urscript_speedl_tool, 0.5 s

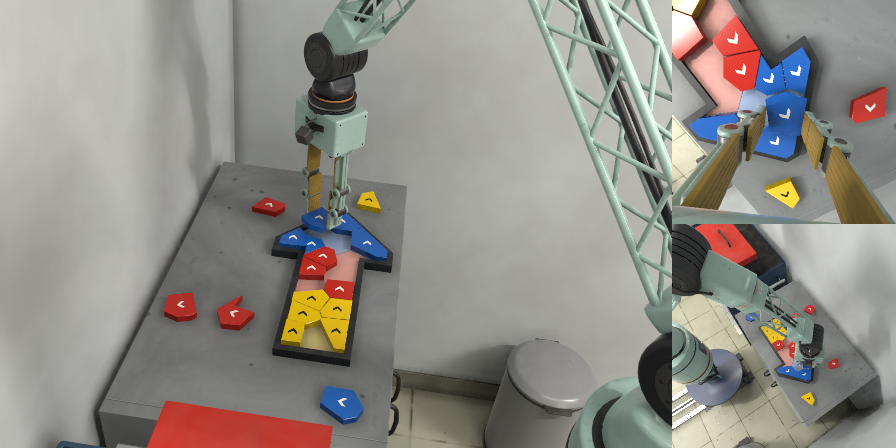R 37 812 1127, 0 100 -1, -66 0 75, 53. Base. Camera 886, 5 60 80, 100 -8 0

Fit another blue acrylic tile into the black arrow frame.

speedl(in_tool([-0.001, 0.001, 0.014, 0.00, 0.00, 0.00]), a=5)
rq_move(189)
set_base([0.000, 0.000, 0.000])
